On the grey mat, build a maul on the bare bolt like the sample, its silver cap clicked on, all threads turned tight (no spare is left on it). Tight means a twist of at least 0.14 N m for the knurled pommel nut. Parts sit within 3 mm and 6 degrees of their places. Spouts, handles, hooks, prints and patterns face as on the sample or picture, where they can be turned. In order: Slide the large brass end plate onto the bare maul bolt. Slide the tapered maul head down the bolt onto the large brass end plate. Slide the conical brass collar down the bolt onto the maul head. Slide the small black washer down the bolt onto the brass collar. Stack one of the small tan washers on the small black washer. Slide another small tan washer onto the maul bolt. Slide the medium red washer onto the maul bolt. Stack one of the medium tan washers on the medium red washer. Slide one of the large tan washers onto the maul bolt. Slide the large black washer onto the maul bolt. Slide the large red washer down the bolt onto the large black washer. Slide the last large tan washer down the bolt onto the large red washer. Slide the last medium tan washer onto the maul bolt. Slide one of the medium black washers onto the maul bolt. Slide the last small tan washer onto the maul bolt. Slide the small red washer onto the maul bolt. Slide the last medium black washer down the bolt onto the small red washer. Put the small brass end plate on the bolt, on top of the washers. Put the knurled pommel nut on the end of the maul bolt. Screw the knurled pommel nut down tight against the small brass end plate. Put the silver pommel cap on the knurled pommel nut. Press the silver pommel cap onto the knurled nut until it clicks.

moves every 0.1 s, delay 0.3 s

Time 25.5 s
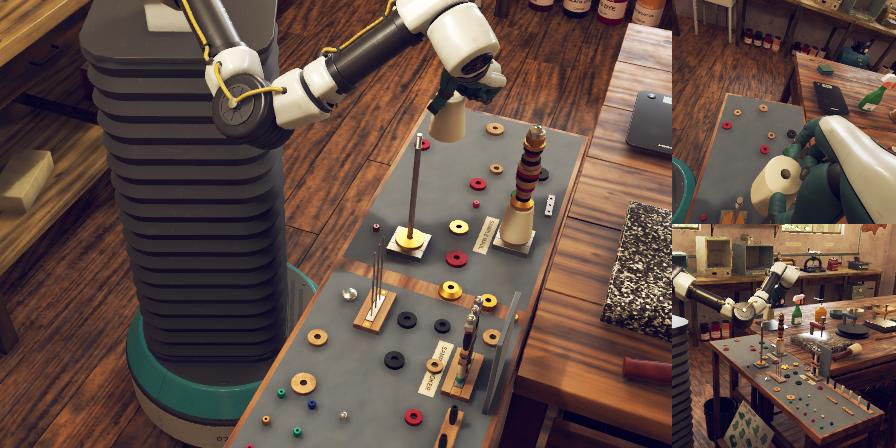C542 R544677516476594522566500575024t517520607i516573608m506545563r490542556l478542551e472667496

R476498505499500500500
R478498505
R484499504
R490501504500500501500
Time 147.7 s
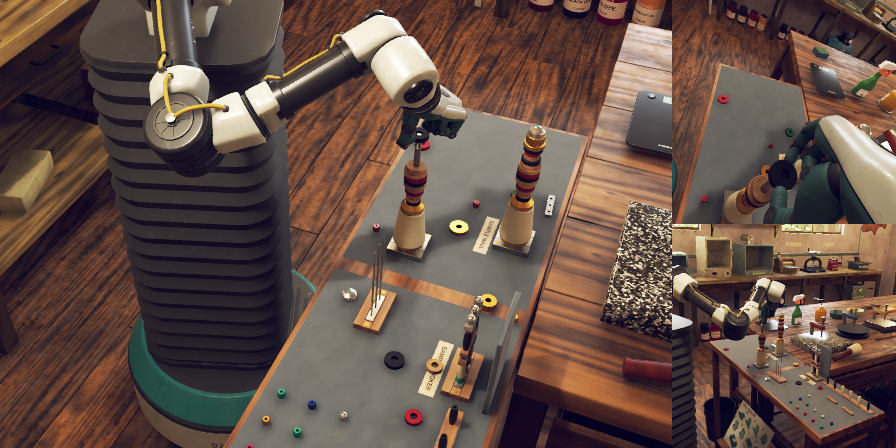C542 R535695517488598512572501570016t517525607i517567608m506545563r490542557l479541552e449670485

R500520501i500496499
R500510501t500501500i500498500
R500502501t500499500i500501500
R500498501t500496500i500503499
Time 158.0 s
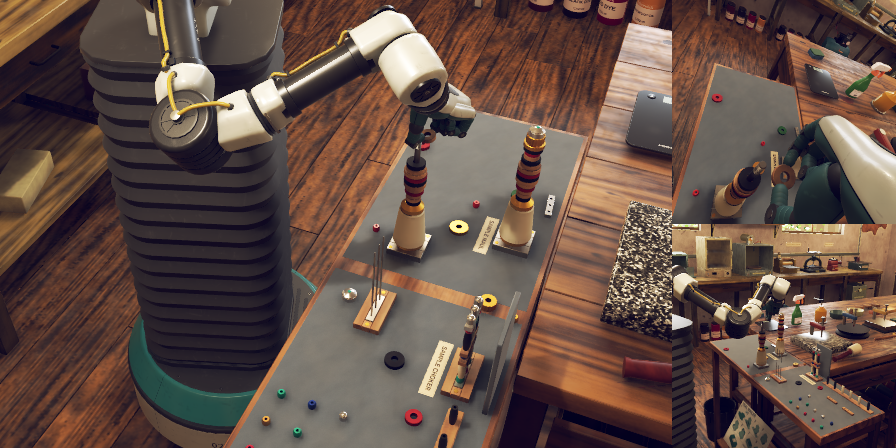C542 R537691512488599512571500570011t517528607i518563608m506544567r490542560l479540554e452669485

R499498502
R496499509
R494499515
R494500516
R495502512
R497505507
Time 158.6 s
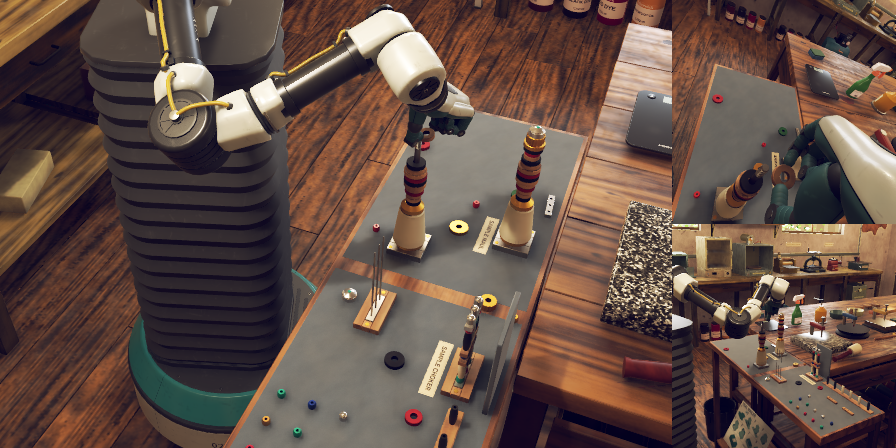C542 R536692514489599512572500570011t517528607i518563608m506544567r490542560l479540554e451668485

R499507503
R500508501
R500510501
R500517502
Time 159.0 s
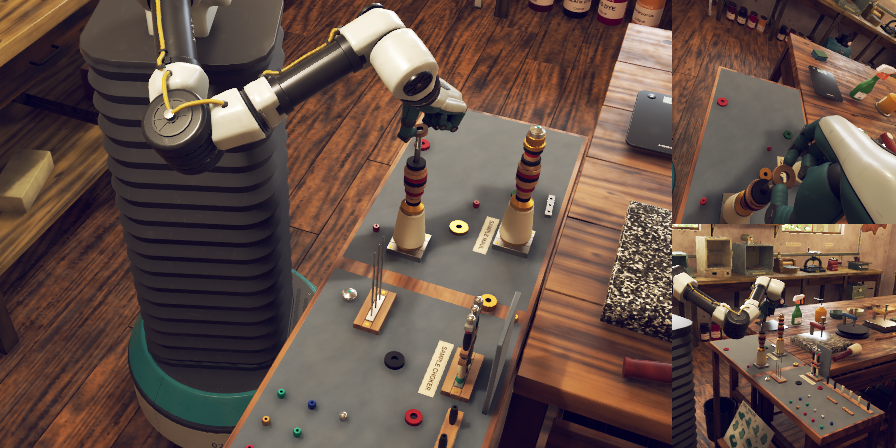C542 R534693518488599512572500570011t517528607i518563608m506544567r490542560l479540554e449668484

R500525502
R500527501
R500522501i500497499l500500501
R501512501t500501500i500499500l500500501
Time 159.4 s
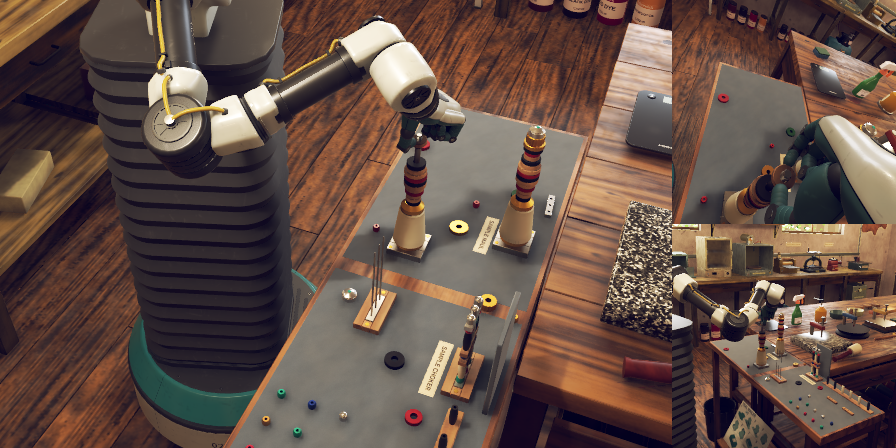C542 R535699518488599512572500570011t517528607i518563608m506544567r490542560l479540554e448671485

Rt500499500i500501500l500500499
R500498502t500496501i500503500l500500499
Rt499494502i499504500
Rt499496500i499505500
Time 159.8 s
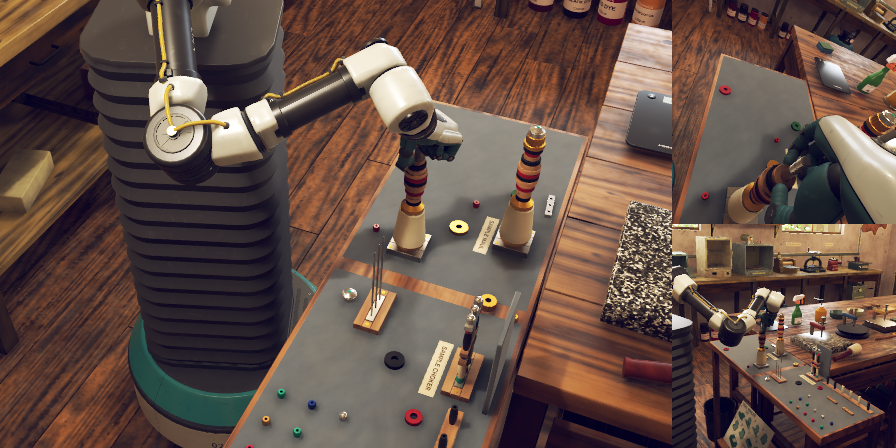C542 R535707518488599512572500570011t518528607i518564608m506544567r490542560l478540555e447677488

Rt500500499m500500503r500500502l500500502
Rm500500505
R504497497t500499499i500503499m500500505
R512494489m500500504r500500502l500500502
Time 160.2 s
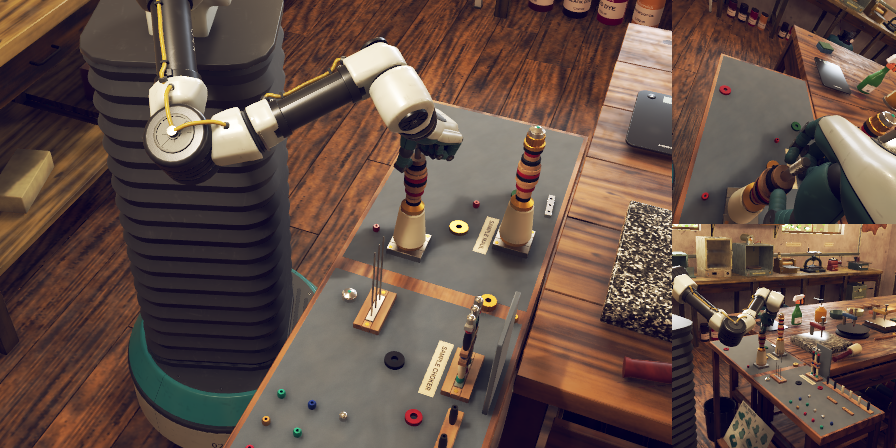C542 R535707518488599512572500570018t517523608i517568608m506544567r490542560l478540554e447677488

R518495476500504501500r500500502
R520499462499513502500r500500502
R514508449498523504500l501500501
R504518443497532505500r500499501l501500501
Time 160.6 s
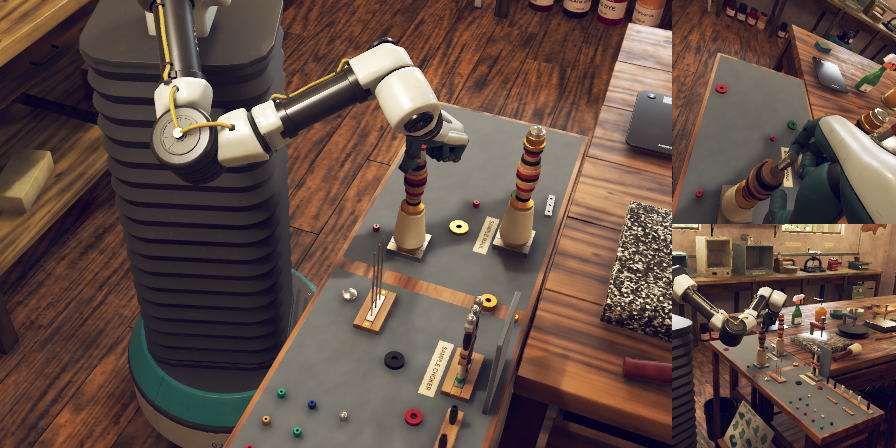C542 R538706515489599512572500570020t517522606i517572607m506543573r490542563l478540557e449678490

R495525441497538504500r500499501
R489526443497540503500l500499501
R486526445497539502500r500499501
R485525448498537502500
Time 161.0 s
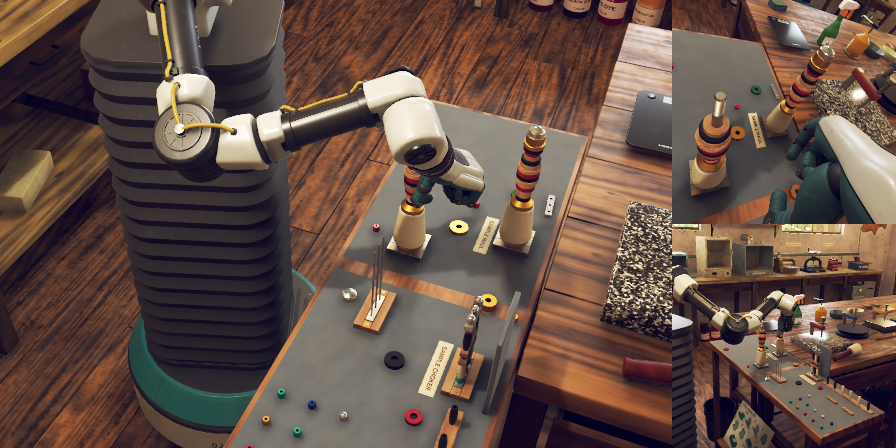C542 R542711494487598515591506540021t517522606i517572607m506544574r490541565l479540558e450676488

R484525450499535501500l501500501
R485523452499534499500
R485523451500534498500
R485522448501536496500
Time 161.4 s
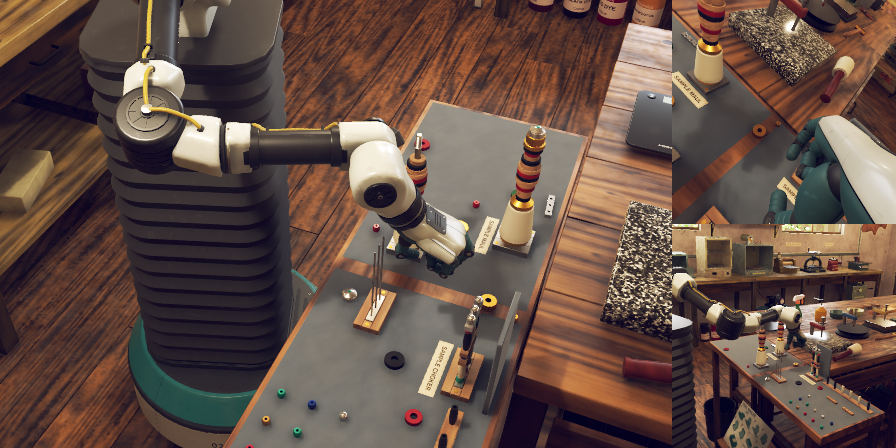C542 R537722471492598518599510488021t517522606i517572607m506544574r490540566l478539559e439666482

R488522444501538493500
R493522441501539490500
R498525446502536489500
R501529455502532490500
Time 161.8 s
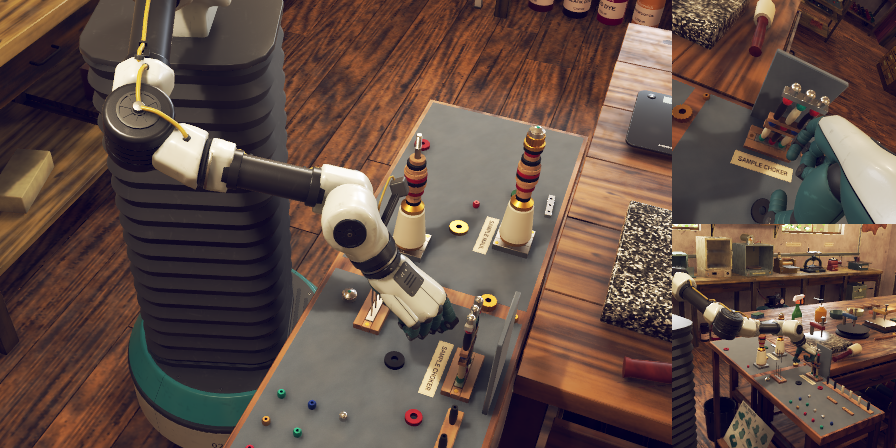C542 R531732450506598520581507442021t517522606i517572607m506544574r490540566l479539560e434664482

R502530471501522493500
R502526489500511497500
R502517499
R501507502
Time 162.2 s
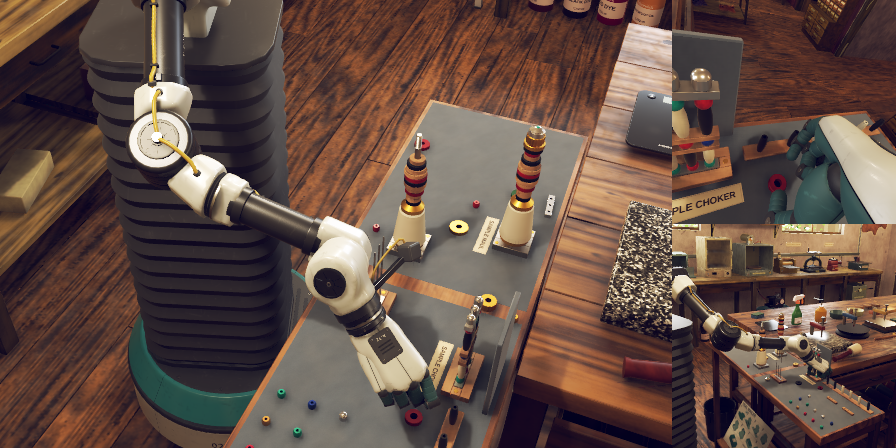C542 R531743428528595515547501411021t517522606i517572607m506544574r490540566l479539560e440680490

R500500502
hold
hold
hold
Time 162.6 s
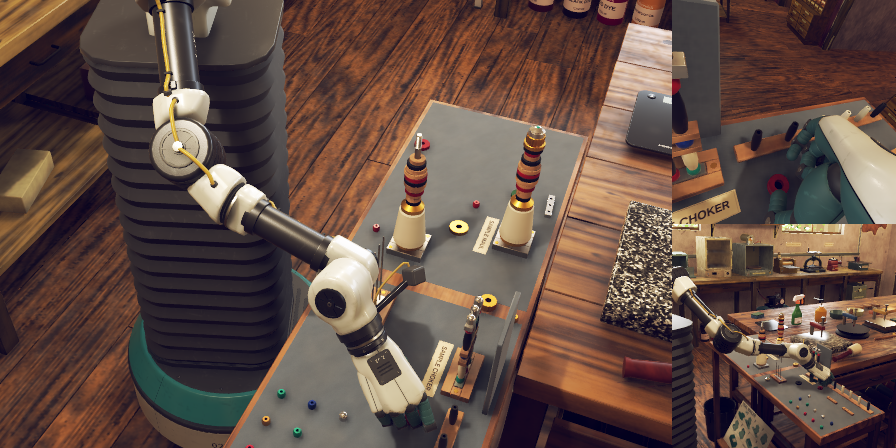C542 R532749426530595514542500409021t517522606i517572607m506544574r490540566l479539560e447686495

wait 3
R499505503
R499513503500501500500
R499515503
R500511502
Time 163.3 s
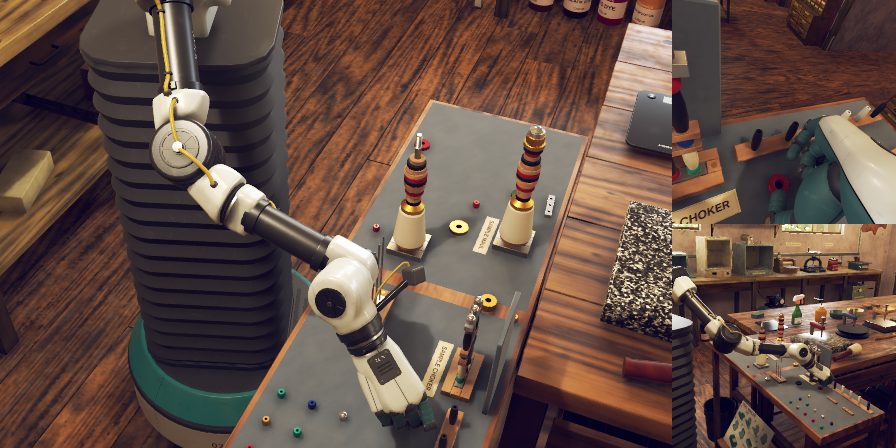C542 R532749427530595513542500409021t517522606i517572607m506544574r490540566l479539560e447686495

R500507502
R499503501t500505500i500495500
R499501501
hold
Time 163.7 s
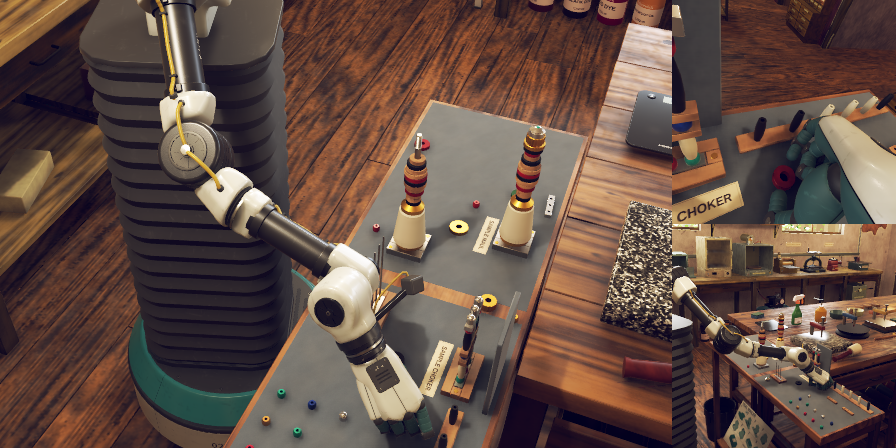C542 R532755427530595513541500409021t517522606i517572607m506544574r490540566l479539560e450689497

Ri500495500
Rt500501500
Rt500502500i500495500
Rt500499500i500499500
